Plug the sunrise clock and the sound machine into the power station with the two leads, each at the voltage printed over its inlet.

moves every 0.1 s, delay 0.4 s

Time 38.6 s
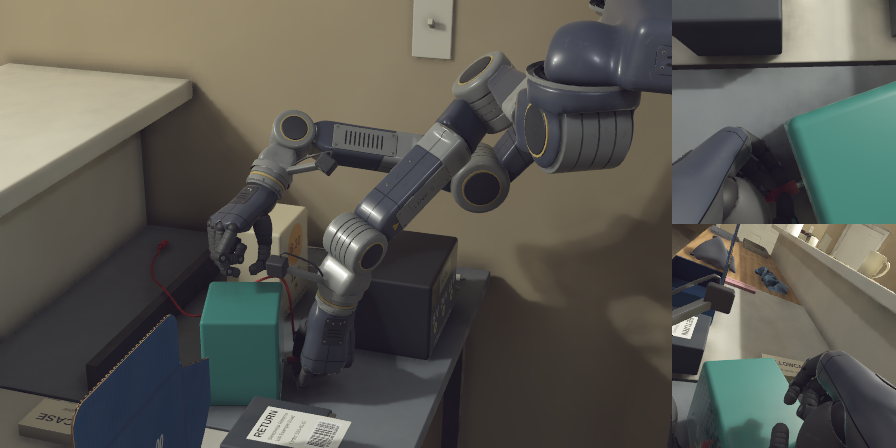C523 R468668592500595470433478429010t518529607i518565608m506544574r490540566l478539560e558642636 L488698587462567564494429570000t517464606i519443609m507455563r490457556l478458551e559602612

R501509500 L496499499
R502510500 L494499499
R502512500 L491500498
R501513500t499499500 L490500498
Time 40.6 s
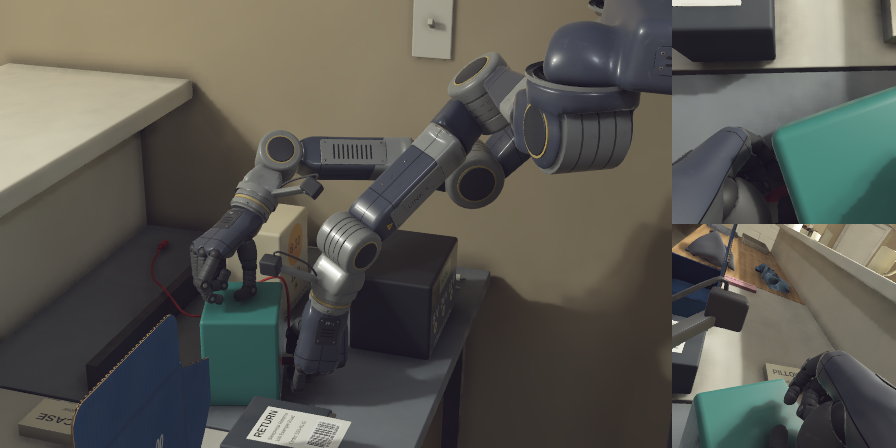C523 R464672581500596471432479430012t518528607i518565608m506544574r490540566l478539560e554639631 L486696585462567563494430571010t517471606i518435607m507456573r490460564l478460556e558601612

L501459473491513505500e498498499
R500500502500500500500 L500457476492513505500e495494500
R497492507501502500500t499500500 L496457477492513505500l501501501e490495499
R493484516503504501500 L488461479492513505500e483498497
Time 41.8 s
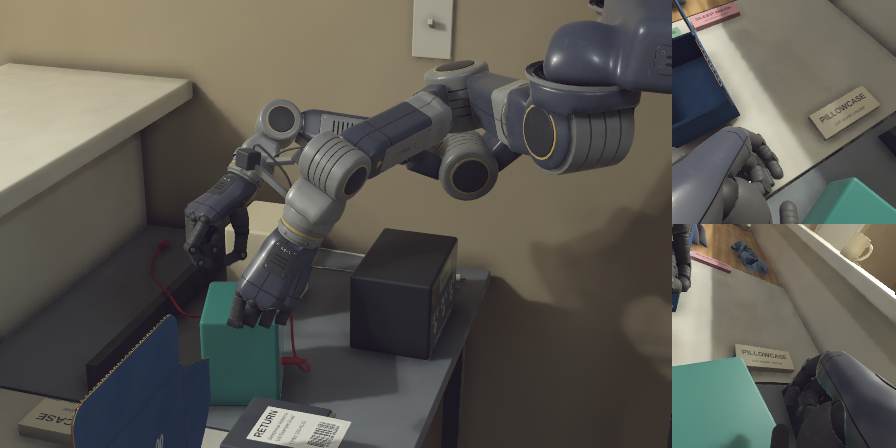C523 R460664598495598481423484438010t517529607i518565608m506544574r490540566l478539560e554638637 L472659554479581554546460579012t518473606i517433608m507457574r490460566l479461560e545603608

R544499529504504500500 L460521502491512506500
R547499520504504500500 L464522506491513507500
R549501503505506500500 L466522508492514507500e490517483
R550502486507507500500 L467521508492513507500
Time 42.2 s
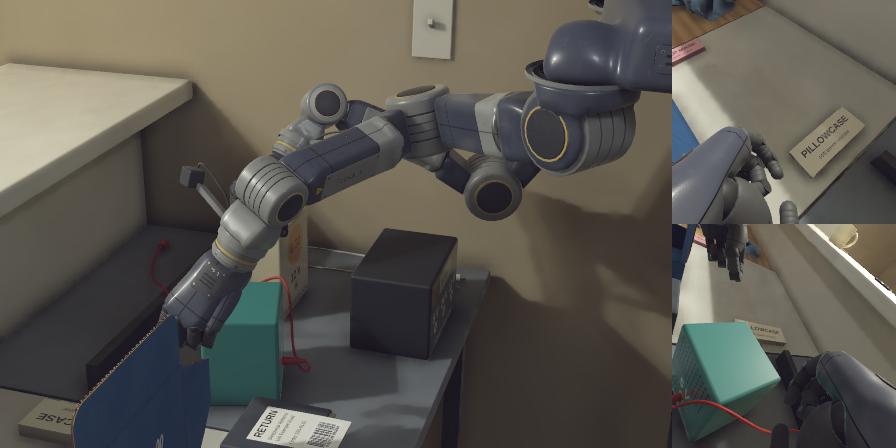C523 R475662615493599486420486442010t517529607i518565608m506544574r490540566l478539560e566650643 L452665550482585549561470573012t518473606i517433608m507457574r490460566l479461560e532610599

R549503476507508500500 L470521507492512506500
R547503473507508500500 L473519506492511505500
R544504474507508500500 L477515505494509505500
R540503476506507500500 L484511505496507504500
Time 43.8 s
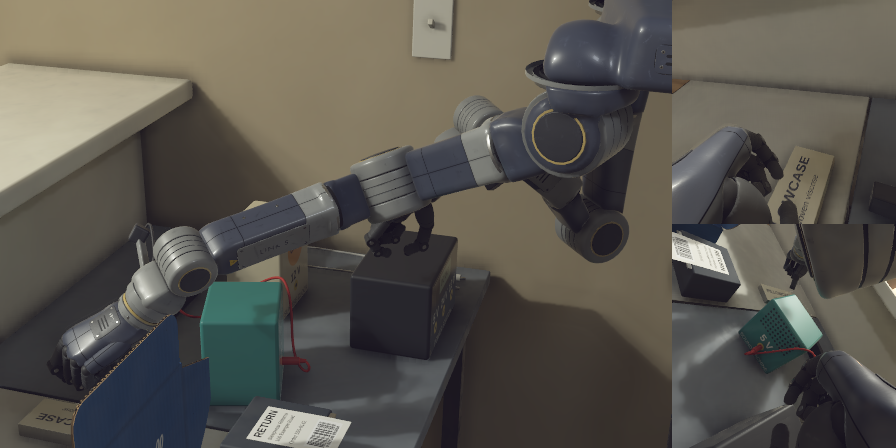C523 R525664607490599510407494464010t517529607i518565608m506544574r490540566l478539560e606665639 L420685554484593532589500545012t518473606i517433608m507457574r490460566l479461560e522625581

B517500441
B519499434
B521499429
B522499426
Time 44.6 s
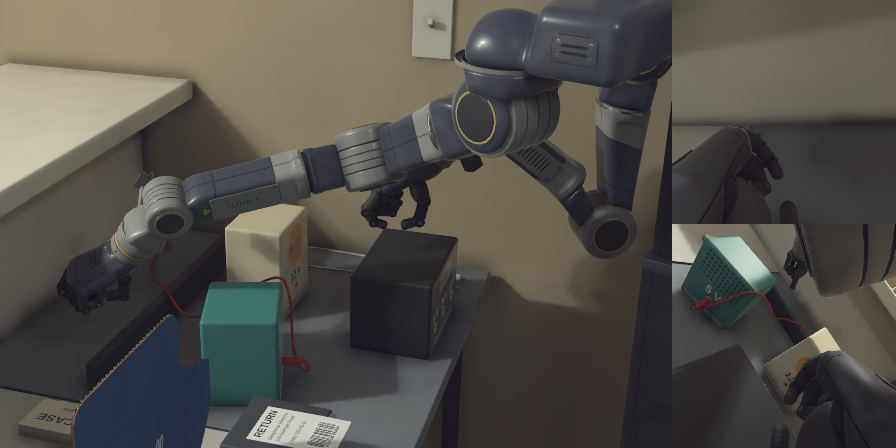C523 R525664636493599513401494491010t517529607i518565608m506544574r490540566l478539560e612665643 L410685614493593536598500518012t518473606i517433608m507457574r490460566l479461560e515625612

B517499440
B515499449
B512500459
B509500470
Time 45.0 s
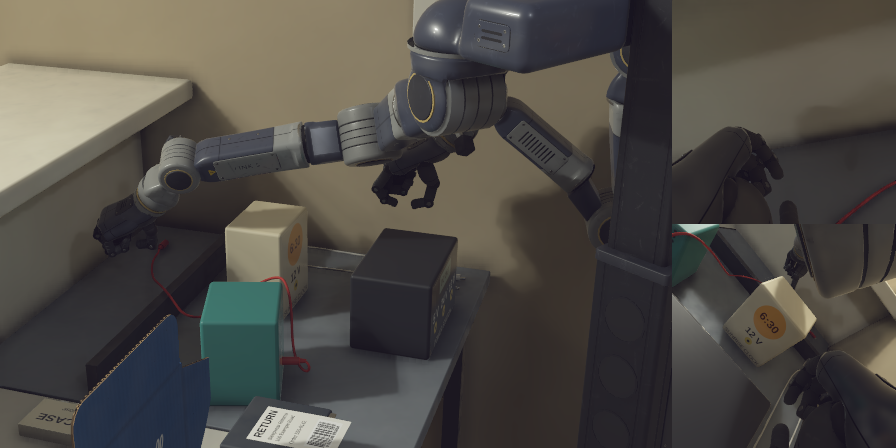C523 R530664656496599514401495511010t517529607i518565608m506544574r490540566l478539560e617665646 L413685658501593536600500498012t518473606i517433608m507457574r490460566l479461560e516625637

B506500481
hold
hold
L500500499 B500500500
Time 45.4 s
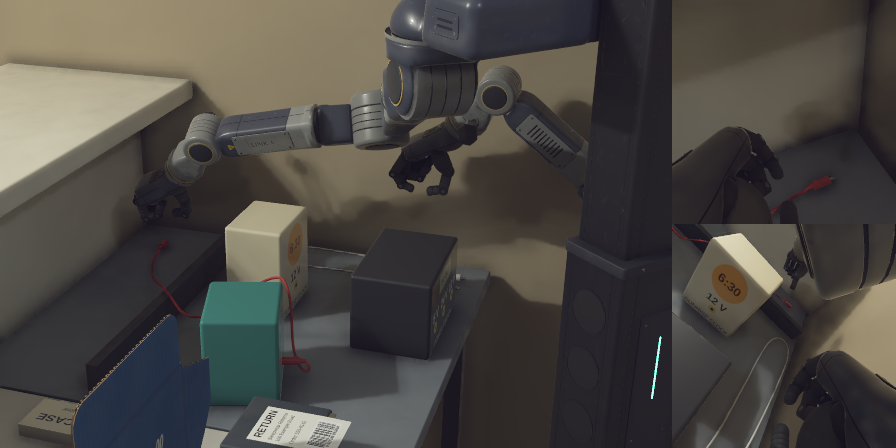C523 R539664673499599514405494530010t517529607i518565608m506544574r490540566l478539560e622665647 L424685697507593535598500480012t518473606i517433608m507457574r490460566l479461560e520625655

L498505500
L496511501
L493516502
L492519502500499500500
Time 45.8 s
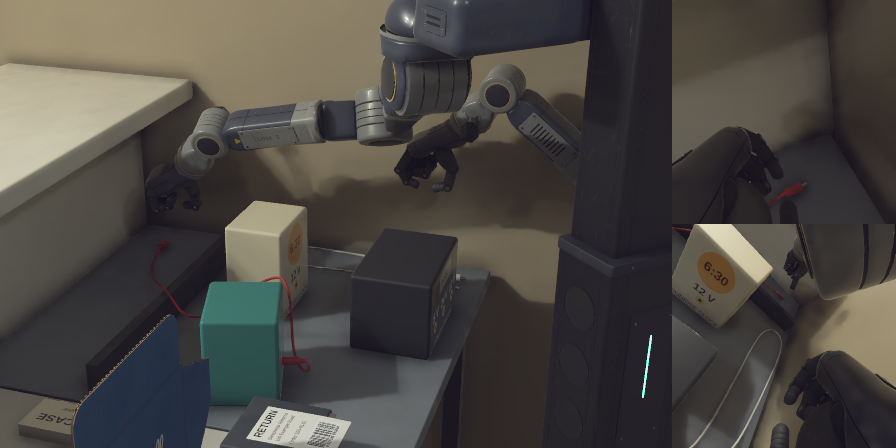C523 R541664676499599514406494533010t517529607i518565608m506544574r490540566l478539560e623665647 L427685704508593535597500476012t518473606i517433608m507457574r490460566l479461560e522625658

L491520501
L491520501
L492519501
L493517501
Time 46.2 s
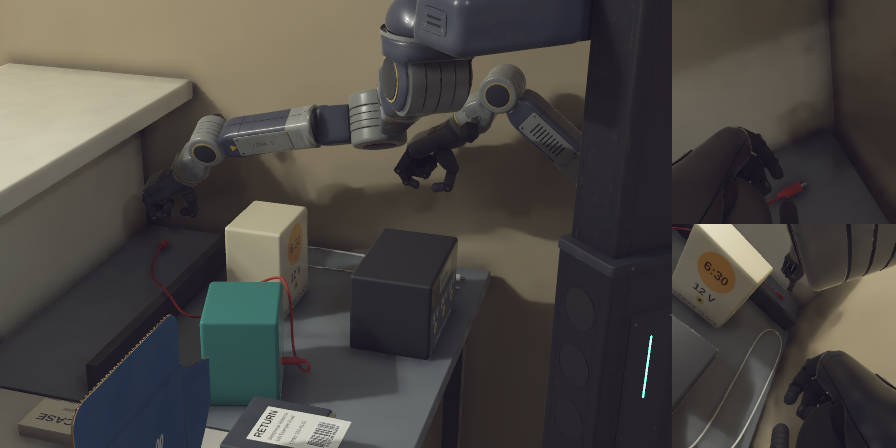C523 R541664676499599514406494533010t517529607i518565608m506544574r490540566l478539560e622665647 L425690705509593535597500476012t518473606i517433608m507457574r490460566l479461560e518626657

L494514501
L496510500
L499509500
L501509500
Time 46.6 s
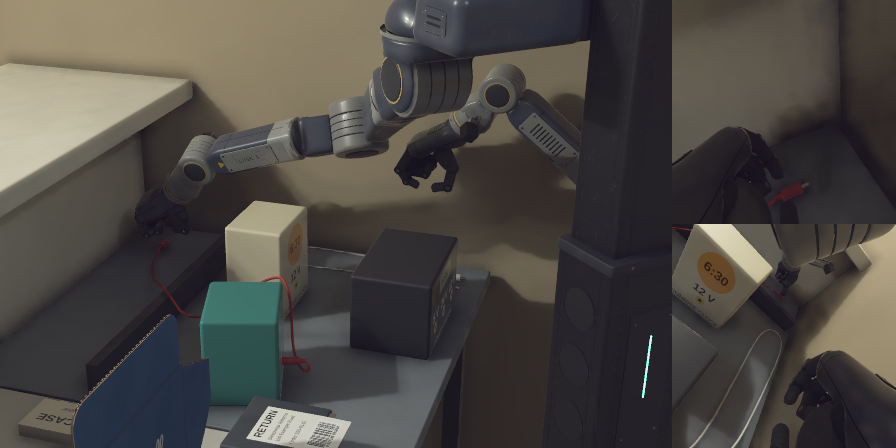C523 R541664676499599514406494533010t517529607i518565608m506544574r490540566l478539560e622665647 L420699705509593535597500477012t518473606i517433608m507457574r490460566l479461560e510629653

L501507499
L501505499
L501502499
hold
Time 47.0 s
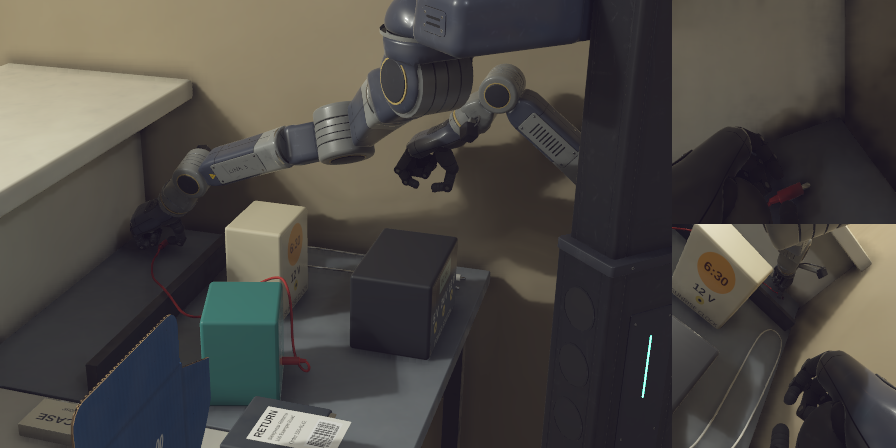C523 R541664676499599514406494533010t517529607i518565608m506544574r490540566l478539560e622665647 L418704706509593535597500477012t518473606i517433608m507457574r490460566l479461560e505630650

hold
hold
Lt499496500i500504500
Lt500495500
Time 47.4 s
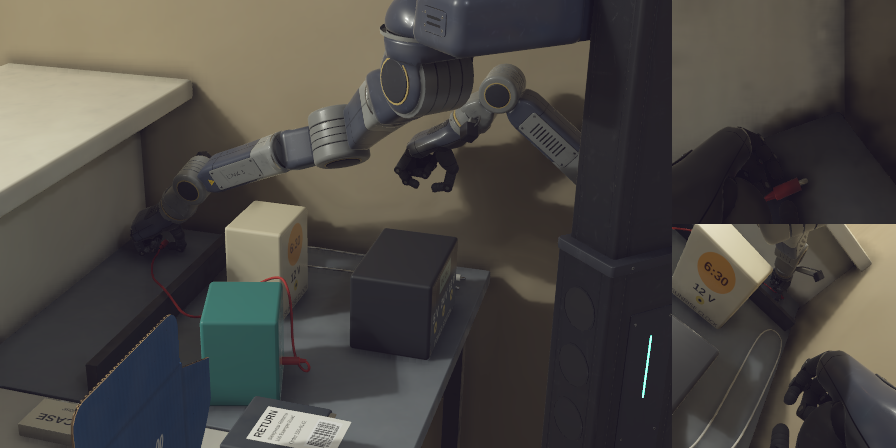C523 R541664676499599514406494533010t517529607i518565608m506544574r490540566l478539560e622665647 L418708706508593535597500477012t518473606i517433608m507457574r490460566l479461560e503631649

Li501505500
Li501505500
Li501505500
Lt499499500i500505500
Lt499498500i500505500
Lt500499500i499500500
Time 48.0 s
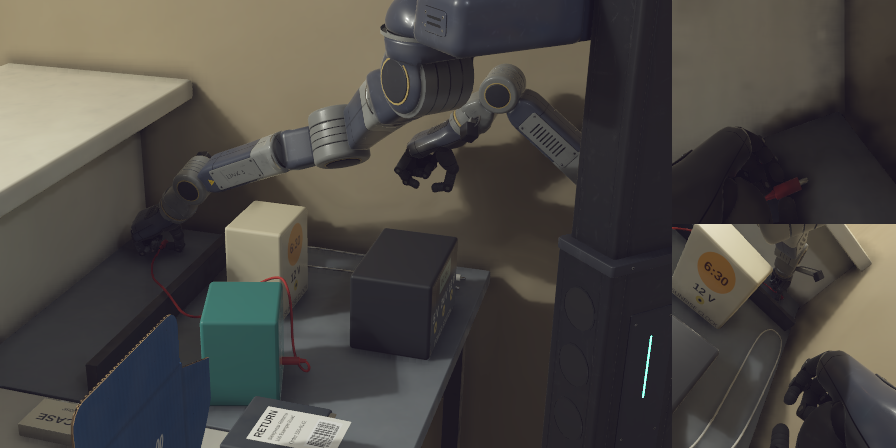C523 R541664676499599514406494533010t517529607i518565608m506544574r490540566l478539560e622665647 L418708706508593535597500477007t518468606i518437608m507457574r490460566l479461560e503631649

Lt500496498i501504498m500500499r500500499l500500499
Lt501490495i502509494m500500497r500500497l500500497
Lt502486493i503513492l501500497
Lt501491496i502509495m500500497r500500497
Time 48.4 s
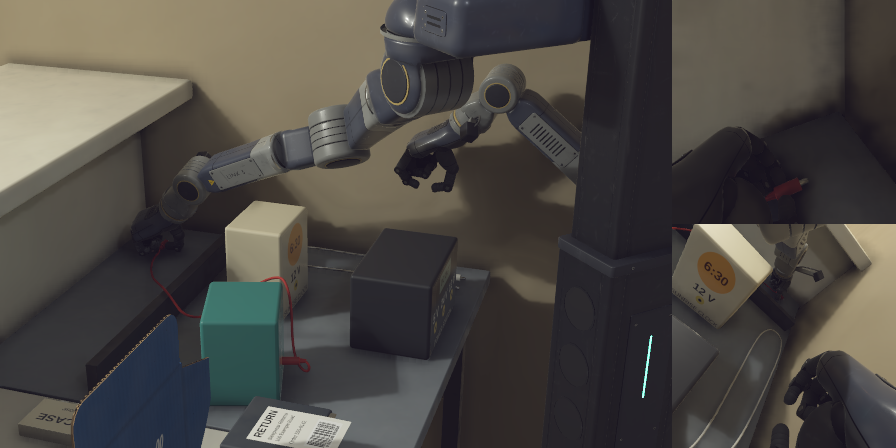C523 R541664676499599514406494533010t517529607i518565608m506544574r490540566l478539560e622665647 L418708706508593535597500477003t518467606i518442608m507457574r490460566l479461560e503631649

Lt500494498i501506498m500500497r500500497l501499497
Lm500500497
Lm500500497r500500497
Lt501493497i501508496m500500497r500499497l500500498
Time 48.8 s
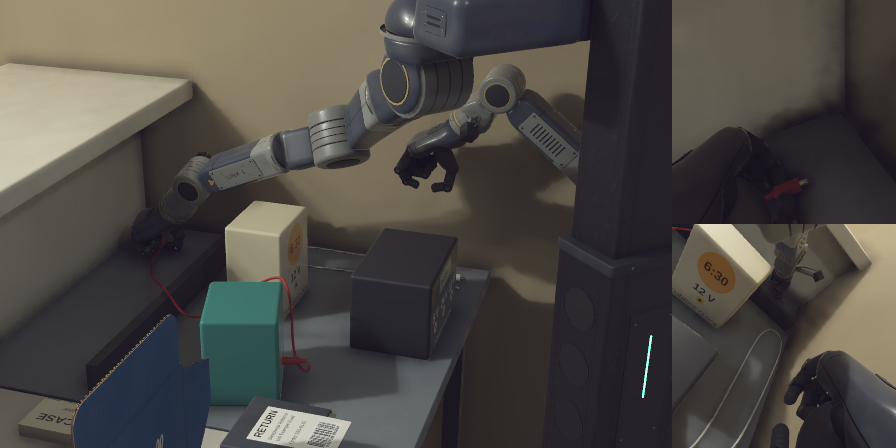C523 R541664676499599514406494533010t517529607i518565608m506544574r490540566l478539560e622665647 L418708706508593535597500477000t518465605i519444607m507457571r490460564l479461557e503631649

Lt501491496i502509495m500500497l500500498
Lt501489495i502511494m500500497r500499497l500500498
Lt502488494l500499498
L502497499t501492496i501508496m500499498r500499498
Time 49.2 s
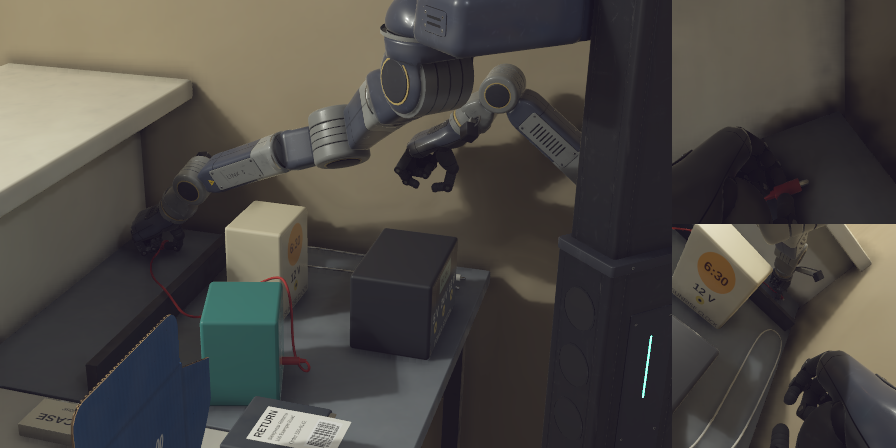C523 R541664676499599514406494533010t517529607i518565608m506544574r490540566l478539560e622665647 L418708706508593535597500477000t517465606i519443607m507456568r490460561l479460554e503631649

L502487498t501493497i501507497
L504475497500501500500t501494497i501506497r499499499l500499499e514491513
L510464494500503500500m500499499r499499499e522488517
L516458492500506500500i502507496r500498499e529490515
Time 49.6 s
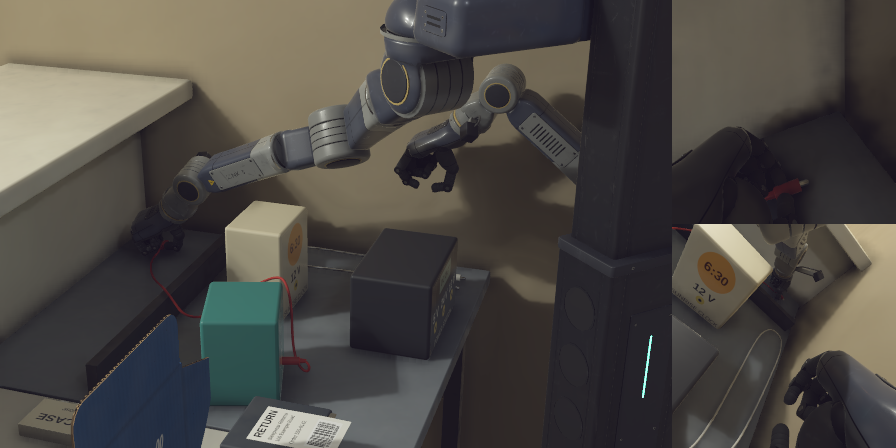C523 R541664676499599514406494533010t517529607i518565608m506544574r490540566l478539560e622665647 L418708706508593535597500477000t518465606i519444607m507456564r490459557l479460552e503631649

L520457490500507500500t501492496i502508495e527492513
L520457489500507500500t501490495i502510494r500499500e524491511
L520458489500507500500t501489494i501511493e520490510
L520458490500507500500t502487493i502512492e517489509
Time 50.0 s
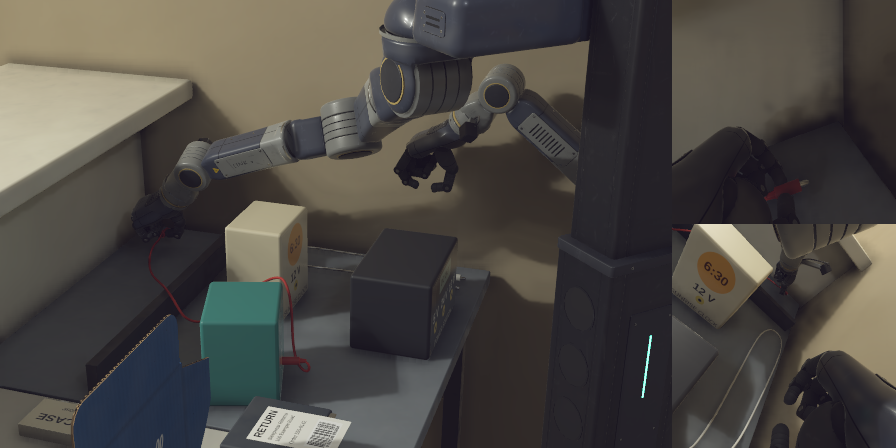C523 R541664676499599514406495533010t517529607i518565608m506544574r490540566l478539560e622665647 L420699705509593535597500475001t518465606i519444608m507455563r490458556l478458551e510628654

L519461490500507499500t502486493i502513492
L517464491500506499500
L514471492500505500500
L510478494500504500500
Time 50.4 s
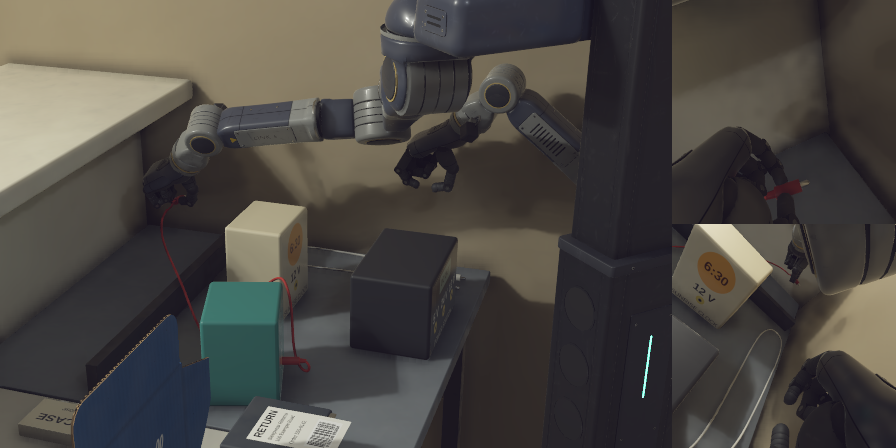C523 R541664676499599514406495533010t517529607i518565608m506544574r490540566l478539560e622665647 L428680700512593534594501466001t518465606i519444607m507455562r490457556l478458550e522624659

L505488496
Lt502490495i500509495
Lt502495497i500506497
hold
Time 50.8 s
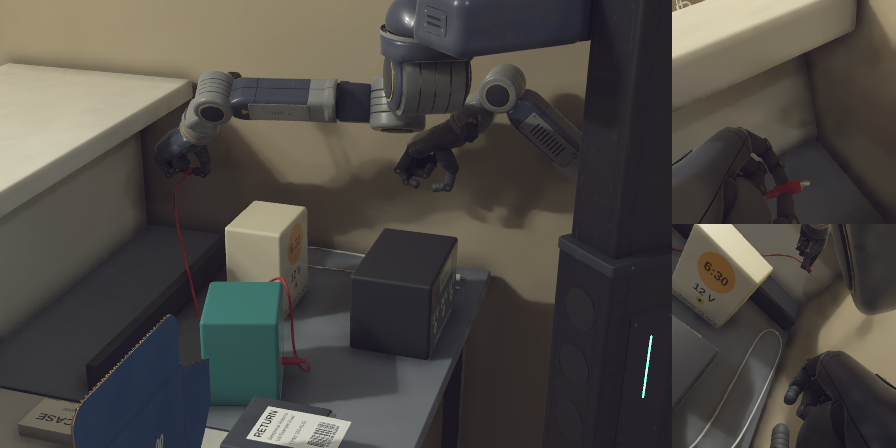C523 R541664676499599514406494533010t517529607i518565608m506544574r490540566l478539560e622665647 L435666697515593533591500458001t518465606i520444607m507455562r490457556l478458550e528620662

Lt501494497
B497499504
B490497517
B480493534
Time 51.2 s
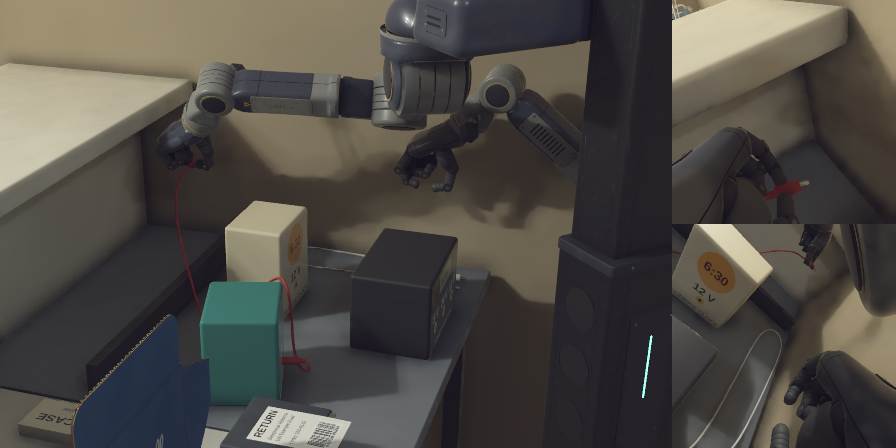C523 R541664676499599514406494533010t517529607i518565608m506544574r490540566l478539560e622665647 L437662696516593533590500456001t518465606i519444607m507455562r490457556l478458550e528620662

L503497496 B470489548
B464487558
B461486563
B462486562
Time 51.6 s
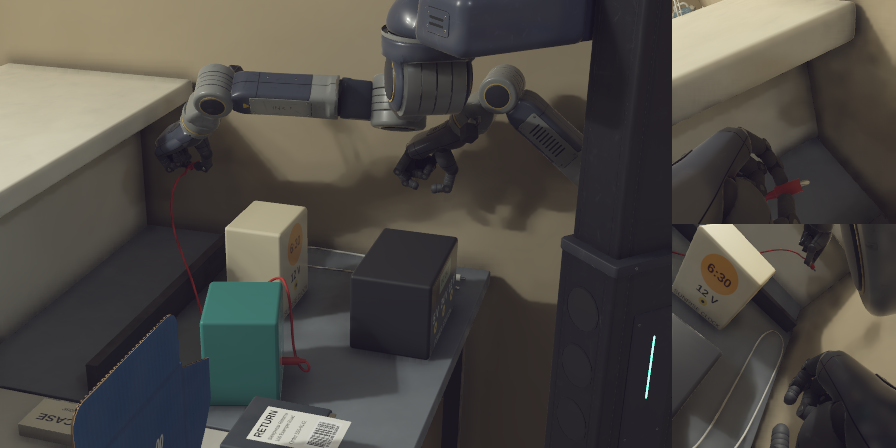C523 R540665674499599514405495531010t517529607i518565608m506544574r490540566l478539560e623665646 L436663692515593533591500458001t518465606i519444608m507455562r490457556l478458550e528620659

B467488555
B475491543
B484494528
B492497511
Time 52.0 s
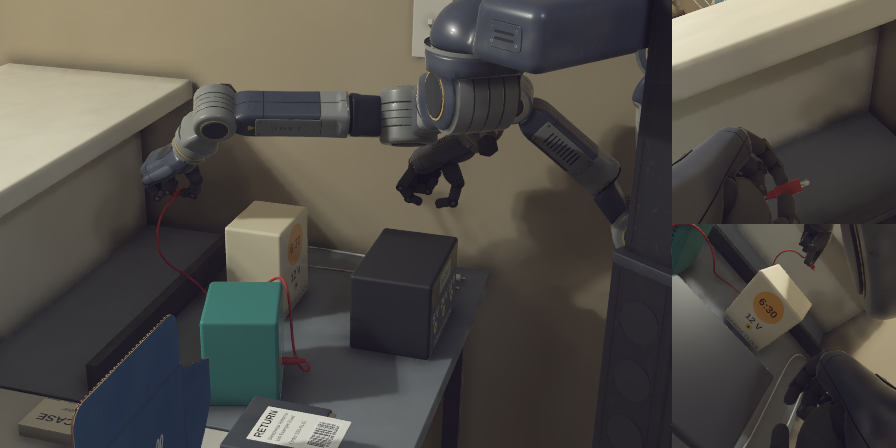C523 R541664653496599514401494514010t517529607i518565608m506544574r490540566l478539560e627665641 L435662653509593535597500474001t518465606i520444608m507455562r490457556l478458550e531620638

B490498497
B477496488
B462494483
L508493495500500501500 B451492479
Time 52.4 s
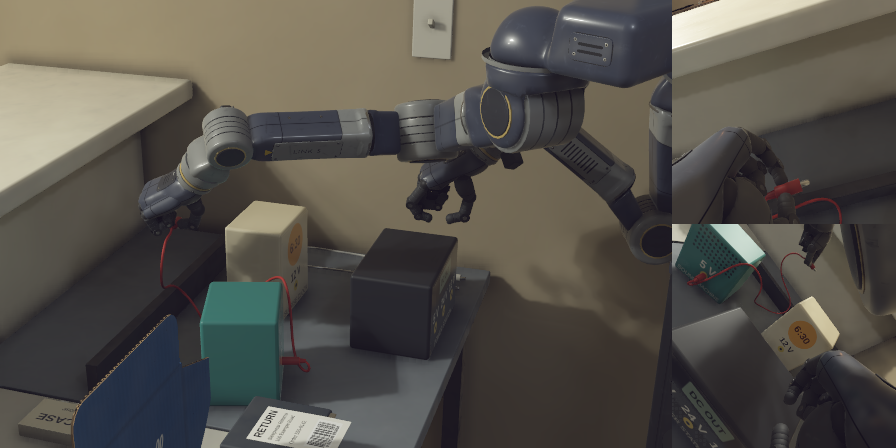C523 R544664638495599513400494501010t517529607i518565608m506544574r490540566l478539560e630665638 L439662624504593536599500487001t518465606i520444608m507455562r490457556l478458550e536620621

B447491477
B449491478
B458493482
B472495487
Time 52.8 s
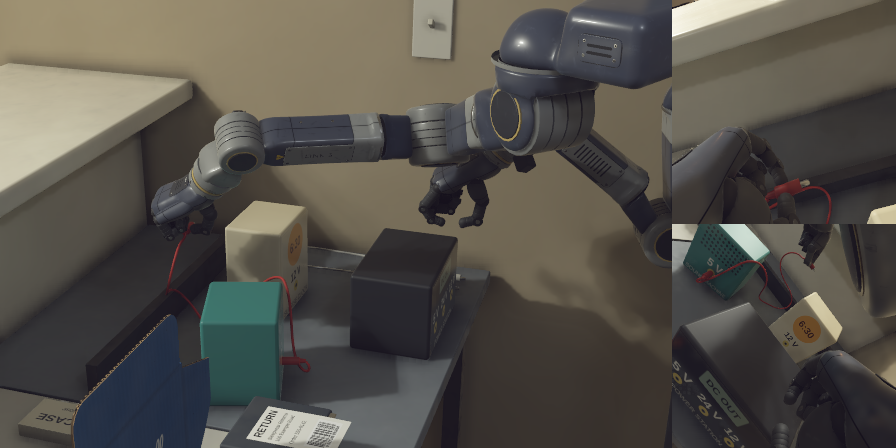C523 R551665636496599513400495504010t517529607i518565608m506544574r490540566l478539560e640665632 L446663624506593535599499484001t518465606i520444608m507455562r490457556l478458550e545620618

B487498494
L497502502
hold
hold
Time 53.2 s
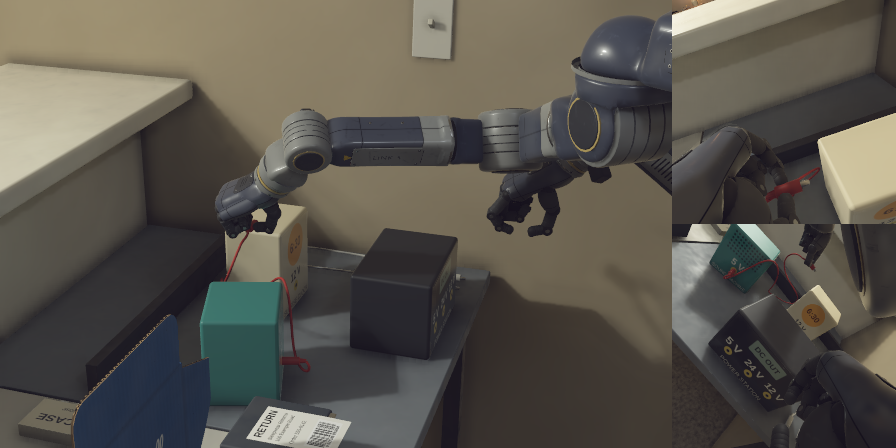C523 R576664626495599514401494510010t517529607i518565608m506544574r490540566l478539560e661665618 L471661621507593535598501478001t518465606i520444608m507455562r490457556l478458550e566620610

hold
hold
hold
hold
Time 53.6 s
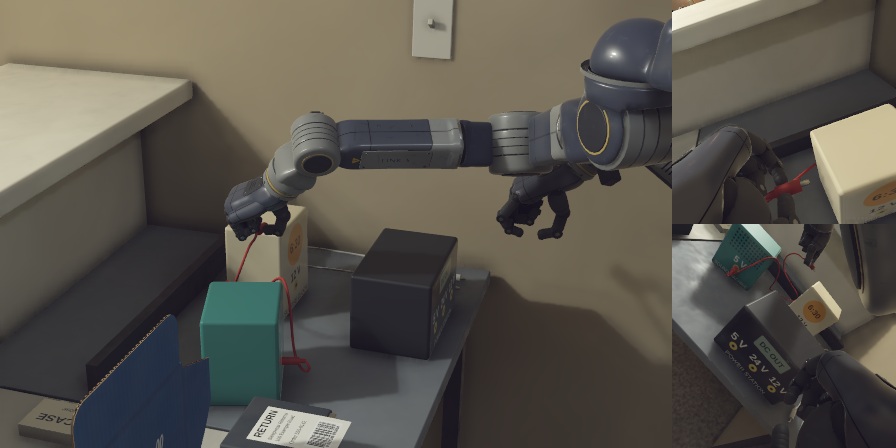C523 R578665625496599514401495511010t517529607i518565608m506544574r490540566l478539560e664665615 L472663621508593535597500477001t518465606i520444608m507455562r490457556l478458550e569620609

hold
hold
hold
Le500505498
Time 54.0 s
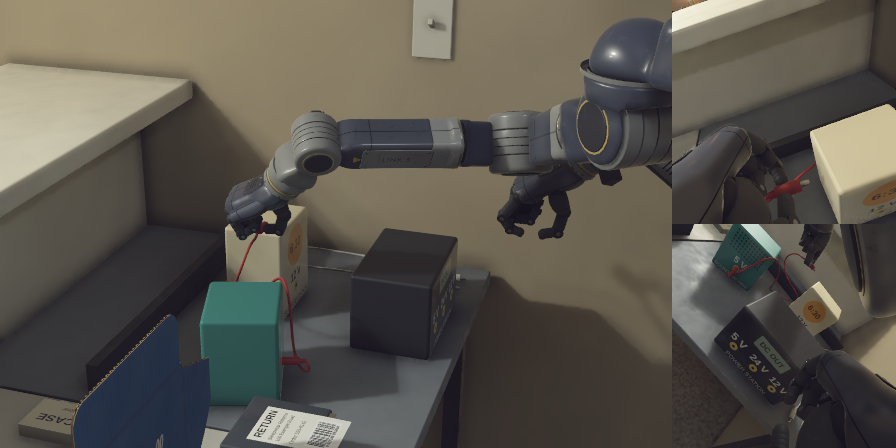C523 R578664625496599514401494511010t517529607i518565608m506544574r490540566l478539560e664665615 L473662621508593535597500477001t518465606i520444608m507455562r490457556l478458550e569620609

Le499517492
Le499526486
Le498527483
Lt502494497i500506497e496526482
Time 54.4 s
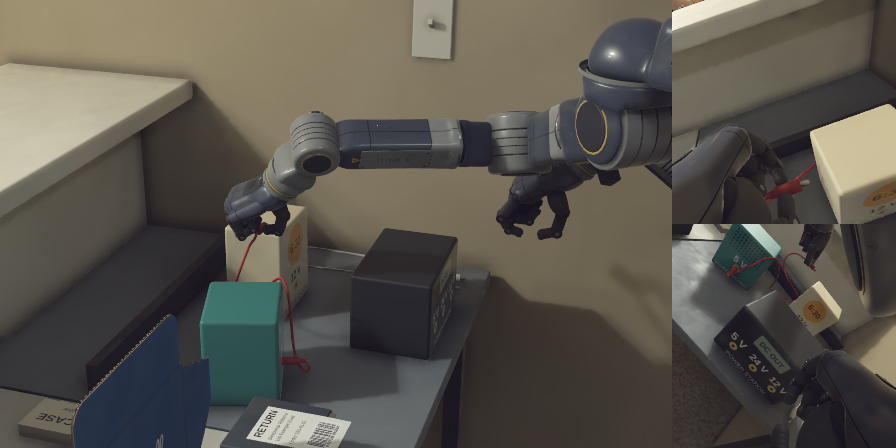C523 R578664625496599514401494511010t517529607i518565608m506544574r490540566l478539560e664665615 L472662621508593535597500477001t518465606i520444608m507455562r490457556l478458550e569620609

Le495525481
Le495523481
Le496514486
hold
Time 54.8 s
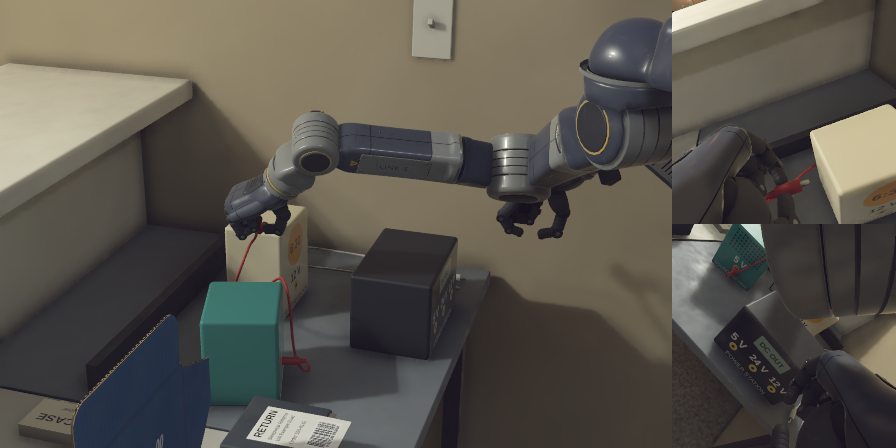C523 R578664625496599514401494511010t517529607i518565608m506544574r490540566l478539560e664665615 L473662621508593535597500477001t518465606i520444608m507455562r490457556l478458550e569629604

hold
hold
hold
R494500503498496501500
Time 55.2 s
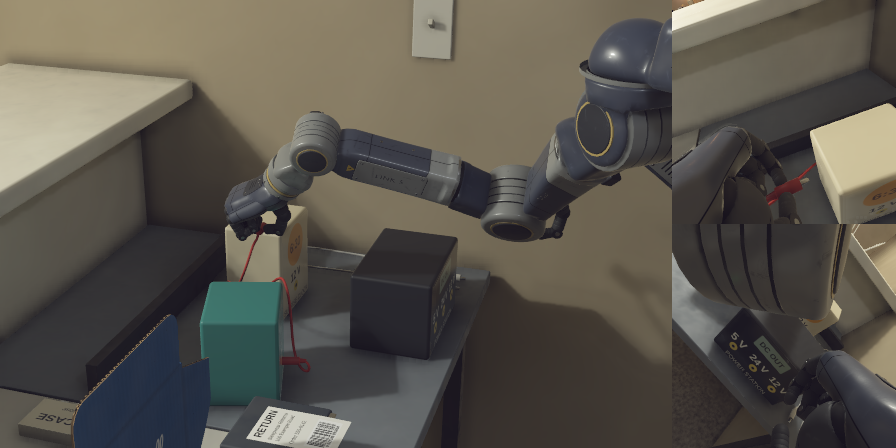C523 R578664625496599514401494511010t517529607i518565608m506544574r490540566l478539560e664665615 L473662621508594534597500477001t519466606i519444608m507455562r490457556l478458550e567638596

R486501506496492501500
R479502509494489502500
R475502511492487502500 L502499499
R473501512492486503500 L506499496501496498500
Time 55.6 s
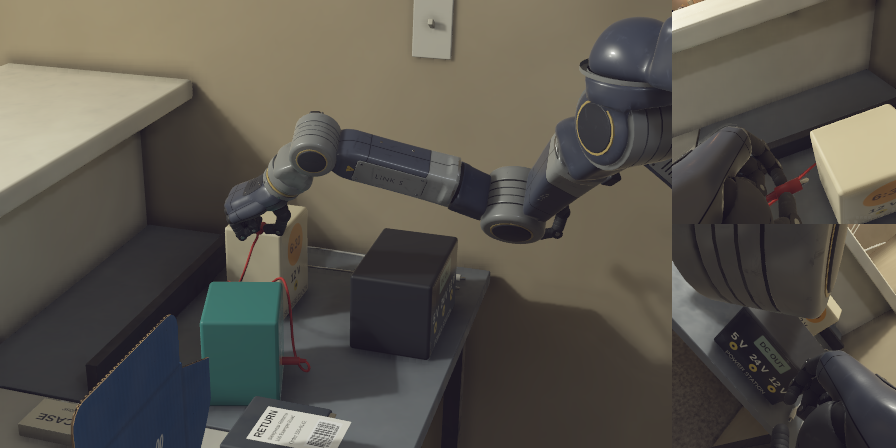C523 R578664625496599513401494510010t517529607i518565608m506544574r490540566l478539560e664665615 L473662621508593535597500477001t519466606i519444608m507455562r490457556l478458550e567638596

R473501512492486503500 L512500492502491496500
R473502512492486503500 L518500489503488494500
R473502512492486503500 L521500486504486492500
R474502513491486503500 L522500485505485492500t500493497i501507496
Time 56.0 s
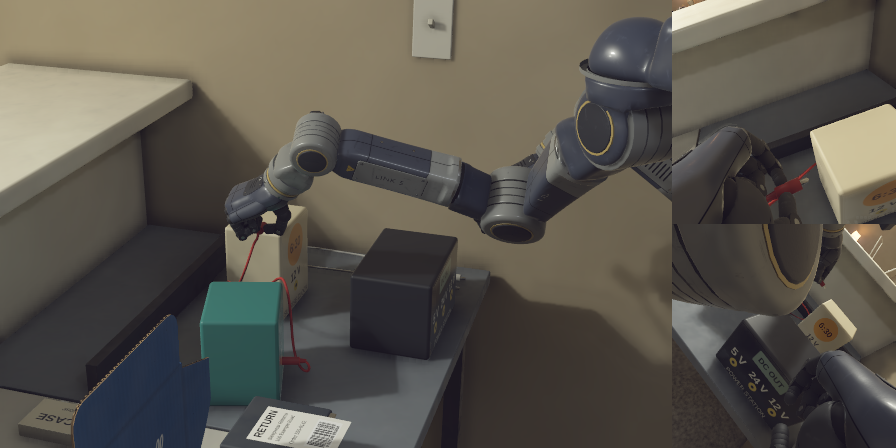C523 R567665629492600502401492493010t517529607i518565608m506544574r490540566l478539560e657664620 L473662621508593535597500478001t519466606i519444608m507455562r490457556l478458550e567638596

R473502512492486503500 L523500486505484492500t500492496i502508495
R474502511493487503500 L523501486504484491500t500490495i502509494
R477501510493489503500 L523501486504484491500t501488494i502511493
R482501508494491502500 L523502486504485491500t501487494i502512493
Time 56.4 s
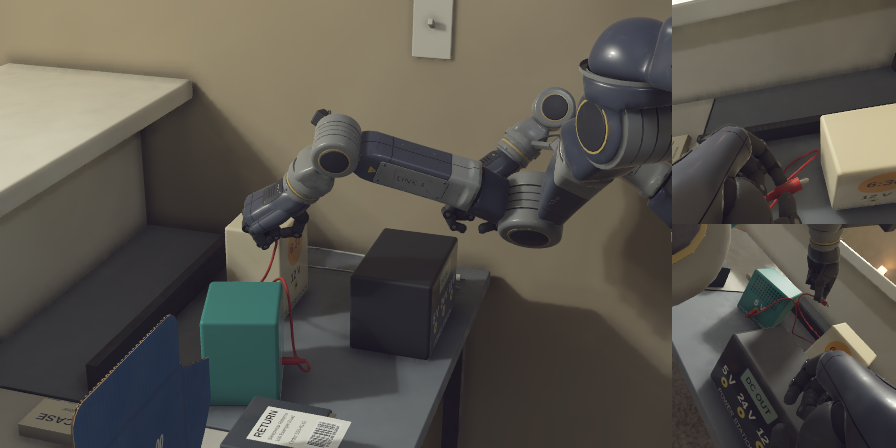C523 R555667634490599487405487473010t517529607i518565608m506544574r490540566l478539560e647660628 L481662616510590542600491497001t519466606i519444608m507455562r490457556l478458550e573640596

R488501506496493501500 L524502486504485492500t502486493i501513492e518498504
R494500503498497501500 L525503486504484492500
L526504487504484491500t503485492i501514492
L527506487504485491500t504485492
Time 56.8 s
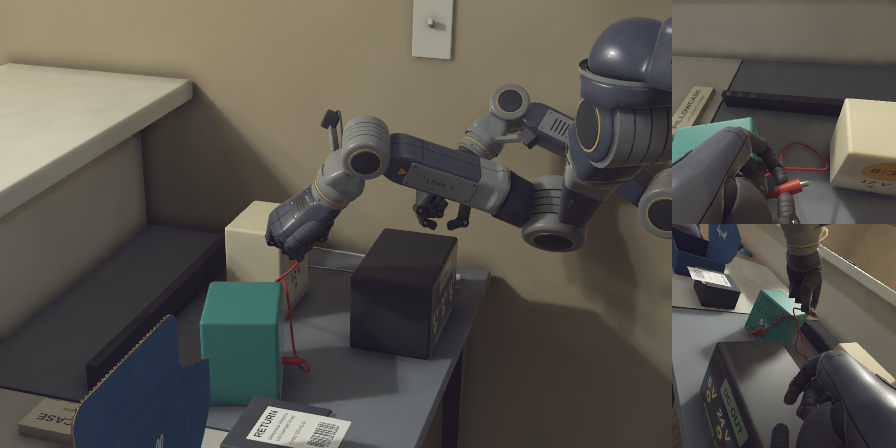C523 R544667638490596476411480458010t517529607i518565608m506544574r490540566l478539560e636653636 L489663611509586550596479518001t518465606i520444607m507455562r490457556l478458550e582642597

L528507487504485492500
L529508487504485492500t503486493i502513493
L529508488504485491500t503484492i503514492
L530509489504485491500i503514492
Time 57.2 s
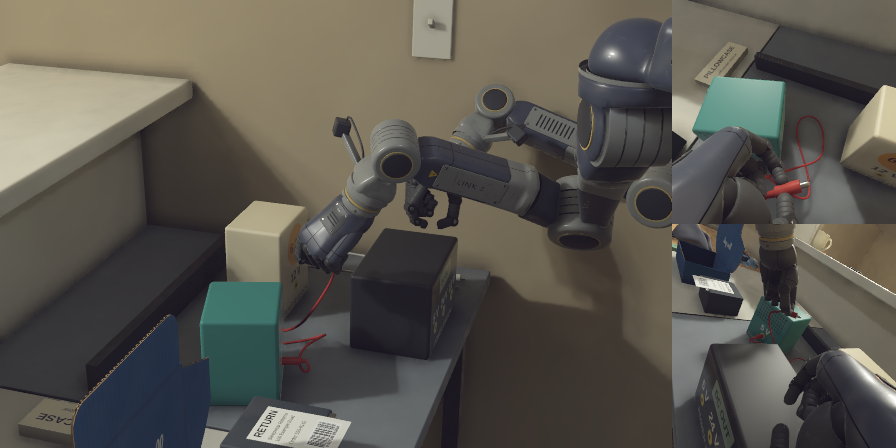C523 R541668640491595471414477454010t517529607i518565608m506544574r490540566l478539560e632650639 L500664606507582558586466538000t517465606i520444607m507455562r490457556l478458550e591642597

L531510489504484492500
L532511490504484492500i503514491e530488500
L534511492504485491500e531484501
L536512494505485491500
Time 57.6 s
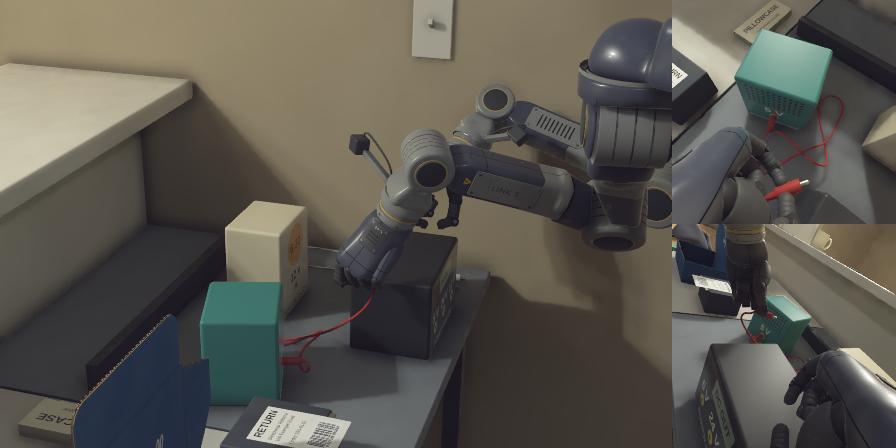C523 R541668640490595471414477454010t517529607i518565608m506544574r490540566l478539560e632650639 L513668600502576565567451556000t518465606i519444608m507455562r490457556l478458550e602642596

L538513495505485492500
L542516498504485492500t502487493i502513492
L543520502503485491500t502486492
L538527509503487493500t502485492i502514491
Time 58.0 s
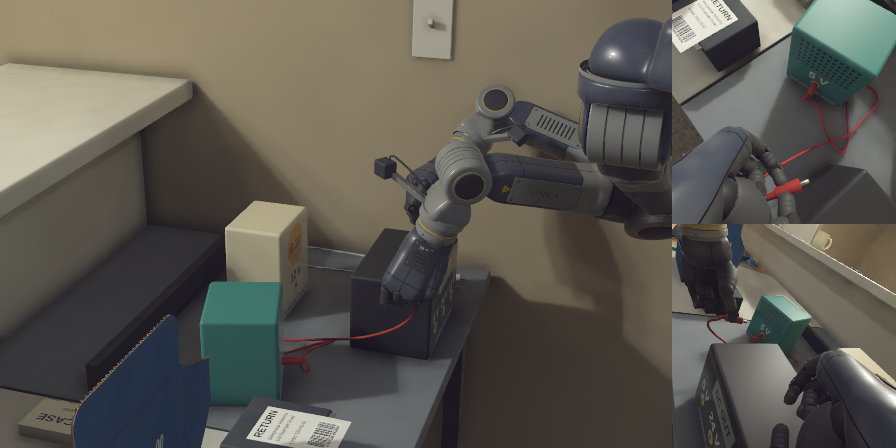C523 R541668640490595471414477454010t517529607i518565608m506544574r490540566l478539560e632650639 L528673596494572569545440566000t519465606i519444608m507455562r490457556l478458550e616637595

L530534516502491495500t502487493i501513492
L519536522501495497500t502486492i501514491
L509533526t502485492
L504524524
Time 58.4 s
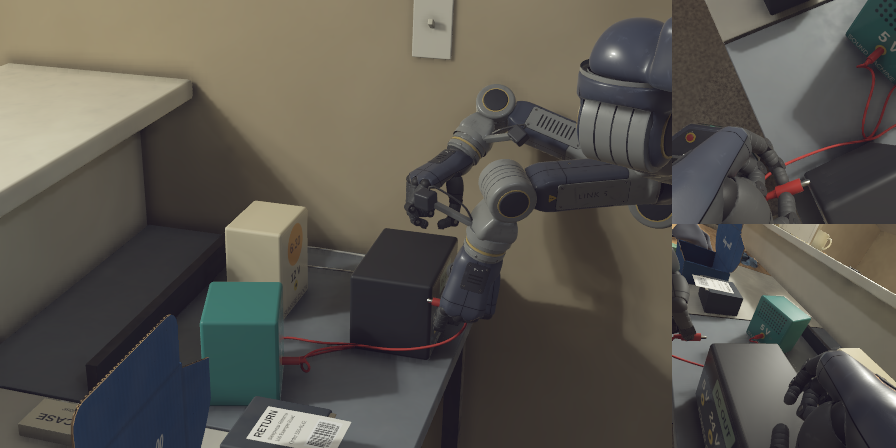C523 R541668640490595471414477454010t517529607i518565608m506544574r490540566l478539560e632650639 L543680596487568572524432569000t519465606i520444608m507455562r490457556l478458550e634625591

L502514519e497502502
L502506511t502487493i502513492
Lt502491496i501509495
Lt502493497i501507496
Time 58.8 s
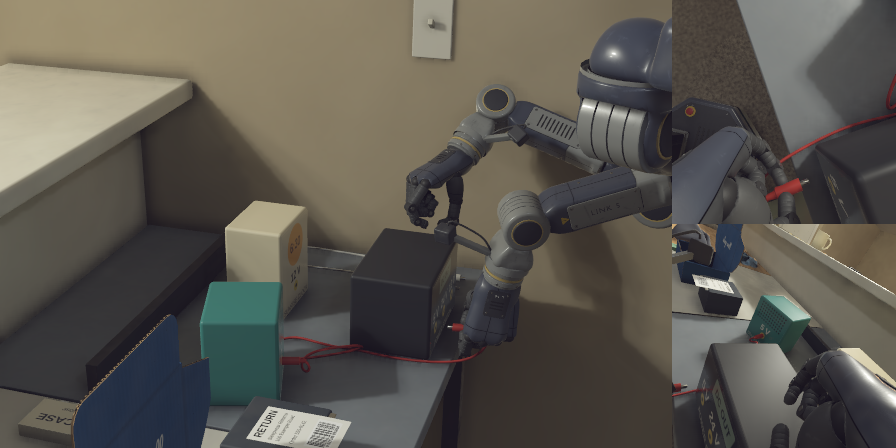C523 R541668640490595471414477454010t517529607i518565608m506544574r490540566l478539560e632650639 L552696607484568572514429569000t519465606i519444608m507455562r490457556l478458550e640620589

L500499499
Lt501493496
L497499499
L493498499
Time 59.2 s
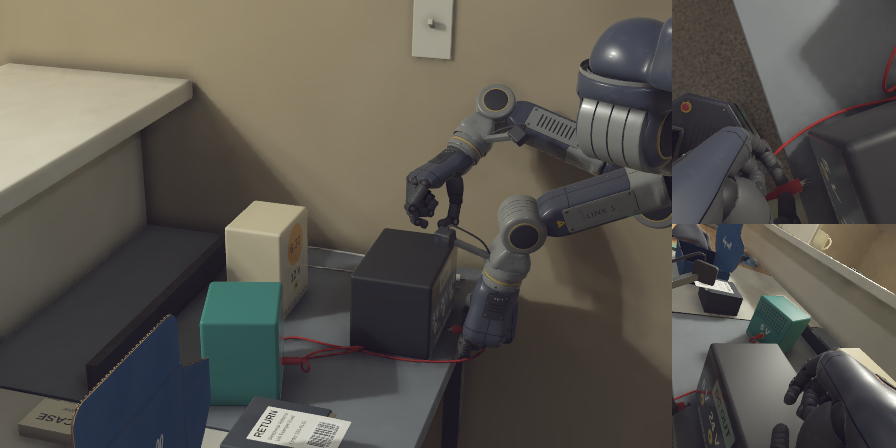C523 R541668640490595471414477454010t517529607i518565608m506544574r490540566l478539560e632650639 L553699611484568572514430569001t519465606i519444608m507455562r490457556l478458550e640620589

L491498499
L493499500
L495500500
L496499500
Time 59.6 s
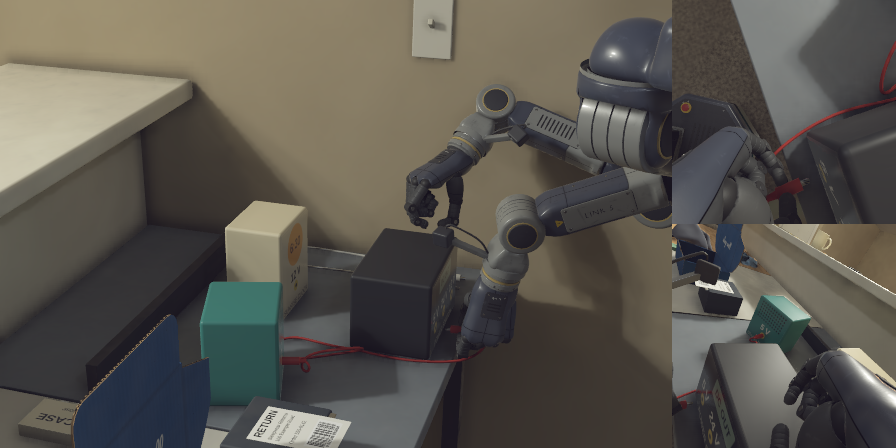C523 R541668640490595471414477454010t517529607i518565608m506544574r490540566l478539560e632650639 L552699611484568572514430570001t519466606i519444608m507455562r490457556l478458550e639620590

L497499500
L497499500
hold
L498500500t501491496i501508495
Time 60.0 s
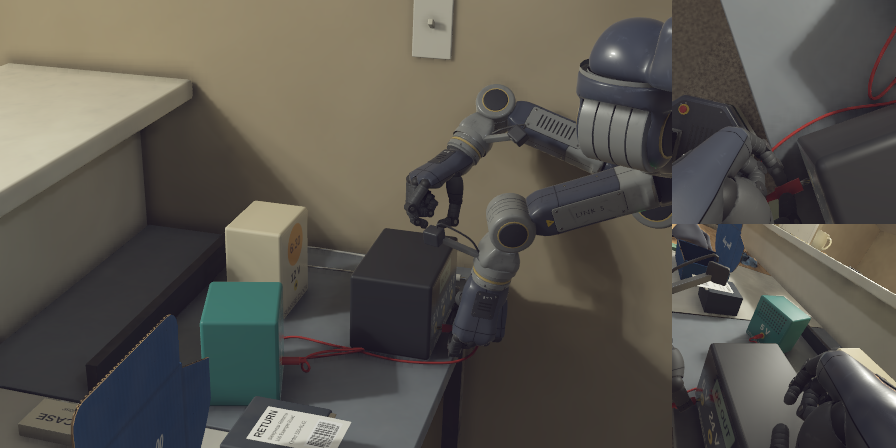C523 R541668640490595471414477454010t517529607i518565608m506544574r490540566l478539560e632650639 L549698611484568572514430570001t519466606i519444608m507455562r490457556l478458550e637622592

Lt501489495i501510494
Lt502488494i502511494
Lt502486493i503512493
R496500494 L499500500500500501500t503480488i504517488m500500501l500500501
